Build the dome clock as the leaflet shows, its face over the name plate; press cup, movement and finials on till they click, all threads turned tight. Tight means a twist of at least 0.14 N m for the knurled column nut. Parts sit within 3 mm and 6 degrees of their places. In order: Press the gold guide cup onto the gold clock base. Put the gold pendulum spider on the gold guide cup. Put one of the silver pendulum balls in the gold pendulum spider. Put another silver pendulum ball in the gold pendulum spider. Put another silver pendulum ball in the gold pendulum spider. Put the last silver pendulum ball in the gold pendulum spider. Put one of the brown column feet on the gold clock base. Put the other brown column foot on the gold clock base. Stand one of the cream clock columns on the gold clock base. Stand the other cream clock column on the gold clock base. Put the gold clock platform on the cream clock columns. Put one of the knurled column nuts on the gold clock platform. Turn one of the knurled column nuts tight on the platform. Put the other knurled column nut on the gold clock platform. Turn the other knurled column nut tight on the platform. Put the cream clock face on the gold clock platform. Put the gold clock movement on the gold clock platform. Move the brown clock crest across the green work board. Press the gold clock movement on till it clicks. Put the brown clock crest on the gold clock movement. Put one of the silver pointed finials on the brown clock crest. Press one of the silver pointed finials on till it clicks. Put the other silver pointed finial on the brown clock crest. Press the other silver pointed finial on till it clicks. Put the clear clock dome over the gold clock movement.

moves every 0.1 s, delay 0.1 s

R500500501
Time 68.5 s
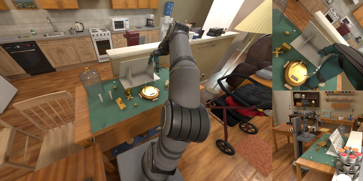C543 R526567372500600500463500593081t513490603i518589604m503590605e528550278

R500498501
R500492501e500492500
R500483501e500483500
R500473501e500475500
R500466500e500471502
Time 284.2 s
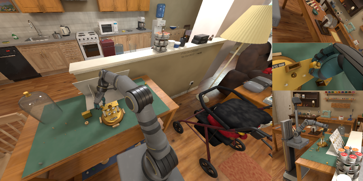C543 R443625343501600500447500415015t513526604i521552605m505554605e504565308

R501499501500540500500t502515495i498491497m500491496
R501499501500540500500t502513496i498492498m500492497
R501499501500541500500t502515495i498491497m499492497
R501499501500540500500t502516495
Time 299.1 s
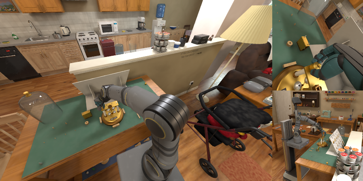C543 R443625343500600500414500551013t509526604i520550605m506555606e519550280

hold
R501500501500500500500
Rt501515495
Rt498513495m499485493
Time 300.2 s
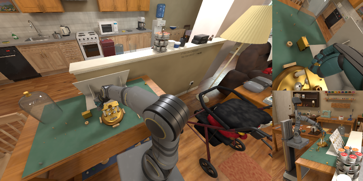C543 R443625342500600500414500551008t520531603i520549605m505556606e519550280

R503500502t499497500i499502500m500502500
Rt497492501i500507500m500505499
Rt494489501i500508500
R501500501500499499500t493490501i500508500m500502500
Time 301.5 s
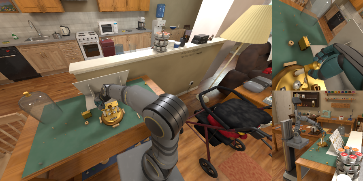C543 R443625343501600500412501547021t513523605i520557605m505557606e518550281

Rt500505500i500496500m500500499
Rt500503499i500496500
Rt500502499i500499500m500498499
Rt501511496i499496498m500492498
Rt502518494i499493497m500489497
Ri499492498
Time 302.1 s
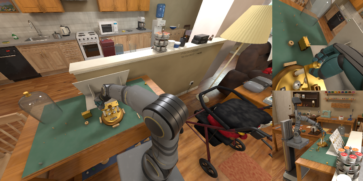C543 R443625343501600500412501547015t513527604i520553605m506555605e518550281

Ri499493498
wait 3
R501500502500506501500
R500500502500511501500
R500499502500517500500
R501499502500519500500
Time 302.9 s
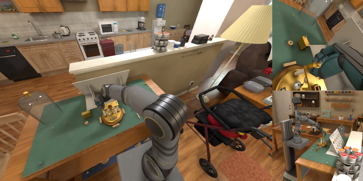C543 R443625343500600500414500550015t513527604i520553605m506555605e519550280

R501499502500520500500t502518494i499493498m499490496
R501500502500519500500t503520492i499492497m499489495
R501500502500519500500t504522491i498491497m499487495
R501500502500519500500t505523490
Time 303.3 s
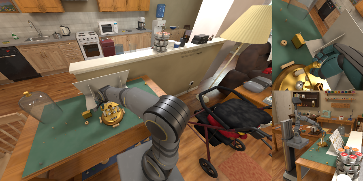C543 R443625343500600500426501567014t511527604i521552605m506555605e519550279

R501499502500520500500
R502499503500520500500m498486494
R502499503500517500500t508523491
R502499503500513500500
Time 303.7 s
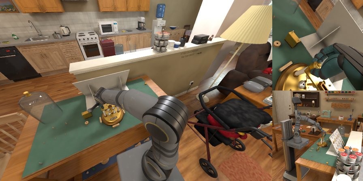C543 R443625343500600500440501580013t508528604i520551604m506556606e518550279

R502499503500509500500
R501500501500499500500t511523490
hold
hold
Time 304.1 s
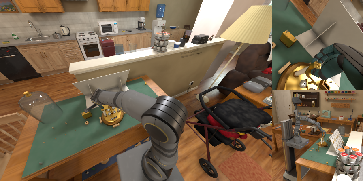C543 R443625343500600500449500586013t508528604i520551604m504555606e518550279

hold
hold
R501499502500499500500t509518494i498494498m500489496
R501499502500498500500t503506499i499498500m500496499
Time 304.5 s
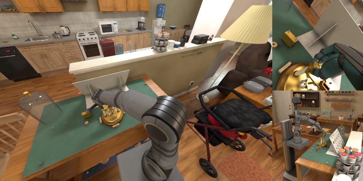C543 R442625343500600500446500584013t509528604i520551604m504556606e518550279

R501499502500497500500t500499500i500501500m500501500
R501500502500496500500t500499500i500501500
Rt501499500i500502500m500502500
R501500501t501499500i500502500m500503500
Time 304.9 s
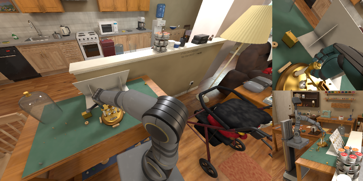C543 R442625343500600500443500582017t508525604i521553605m504557606e518550279

R501500501499499500500t501494500i500505500m500505500
Rt503493500i500506500m501502500
Rt503495500
Rt503498500i499502500
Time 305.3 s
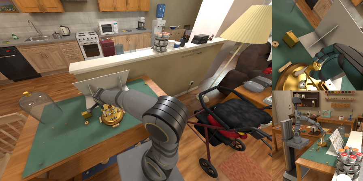C543 R442625343500600500442500581026t509521604i521557605m504561606e518550279

hold
R501497500
R501492500m500500499
R501484500
R500475501
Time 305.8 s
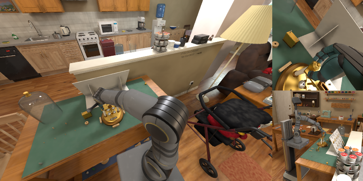C543 R443625343500600499442501581029t512519604i520560605m505560606e518550279

R500472501
R500474501
R501481500
hold
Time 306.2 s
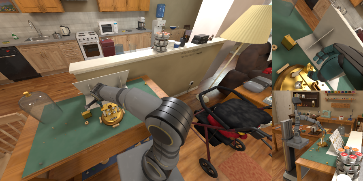C543 R442617343500600499442501581029t512519604i520560605m505560605e520550277

R501495500
hold
hold
hold
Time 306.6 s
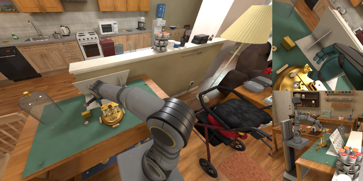C543 R443614343500600499442501581029t512519604i520560605m505560605e521550276

B500496500
B500486500
B500470501
B500455501
B500444501
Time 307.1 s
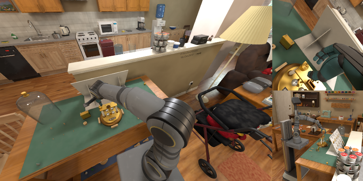C543 R443614343500600499442501581029t512519604i520560605m505560605e522550277

B500438501
B500438501
B500444501
B500455500
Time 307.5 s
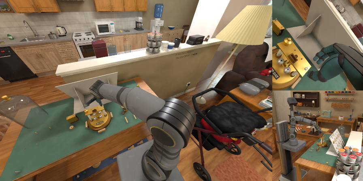C543 R443614343500600499442501581029t512519604i520560605m505560605e520550276

B500469500
hold
R498500500
hold
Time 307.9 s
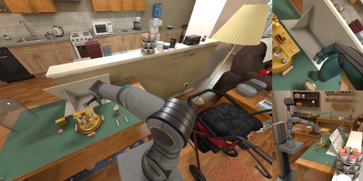C543 R442614342500600499442501581029t512519604i520560605m505560605e519550276

hold
hold
hold
hold
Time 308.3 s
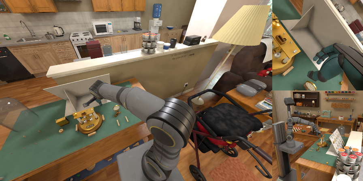C543 R443614343500600499442501581029t512519604i520560605m505560605e520550276

R505502508t500498500i500502500m500502500
R510505518500501500500
R518509533500503500500
R524513546500505500500
R530515556500506500500
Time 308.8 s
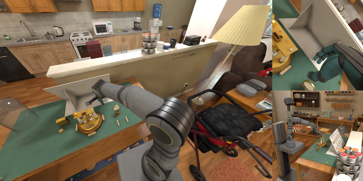C543 R445615347500600499442501582032t512517604i520561605m505562605e520550278

R533517561500507500500
R534518563500508500500
R535518564501509500500
R534518564501509500500
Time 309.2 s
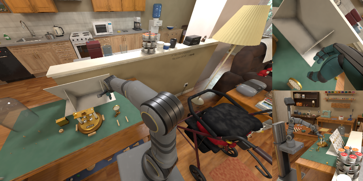C543 R454620364500600499448501586032t512517604i520562605m505562605e516551285

R535518564501510500500
R534519563501510500500
R534519563501510500500
R535519563501510500500
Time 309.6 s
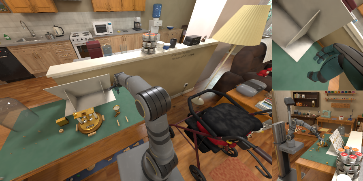C543 R464626384500600499457501590032t512517604i520562605m505562605e513555296

R535518564501510501500
R535518563501510501500
R534519563501509500500
R534522562501509500500
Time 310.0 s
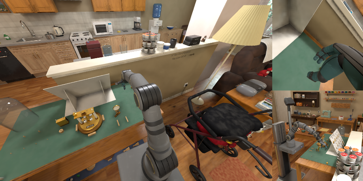C543 R475632404500600499467501594032t512517604i520562605m505562605e511563309

R533525561501508500500
R531530557501507500500
R527535551501506500500
R520535537
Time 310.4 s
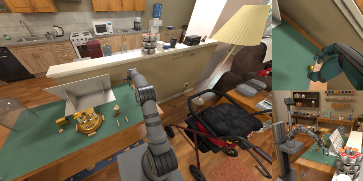C543 R485639423500600499476501597032t512517604i520562605m505562605e512577323

R512532523
R506521511
R502512504501501500500
R501504502
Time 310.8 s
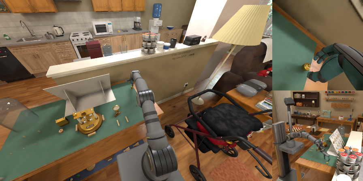C543 R490650432500600500479500598032t512517604i520562605m505562605e513591331

hold
hold
hold
R499505502
R498511503
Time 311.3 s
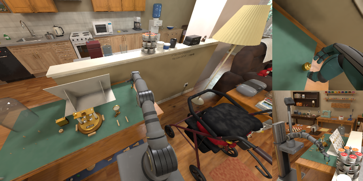C543 R490651433500600500480500598032t512517604i520562605m505562605e513592331

R497518504
R497521504t501503500i500498500m500498500
R499520502i500500501m500499500
R500515501t501507499i500498500m500498500
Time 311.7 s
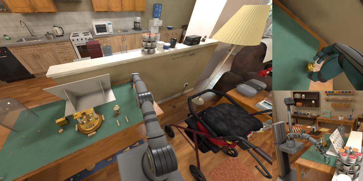C543 R490656434500600500480500598030t512518604i520561605m505561605e513595333

R500509500t500503500i500496500m500496500
Rt500503501i500495500
Rt500502500i500495500m500496500
Rt500503500i500495500m500496500
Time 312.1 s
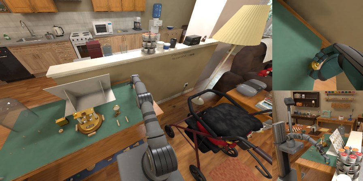C543 R489659434500600500480500598022t513522605i520557605m505557605e512597333

Rt500504500i500495500m500496500
Ri500499500m500496500
Rt500498500i500501500m500496500
Rt500502499i500497499m500499500
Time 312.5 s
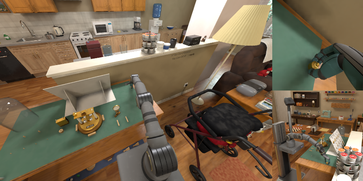C543 R489659434500600500480500598018t513524605i520554606m505554605e512597333

Rt500507498i499494499m500499499
R501499500i500495499
R500491499m500499499
R498482497500499501500m500498499
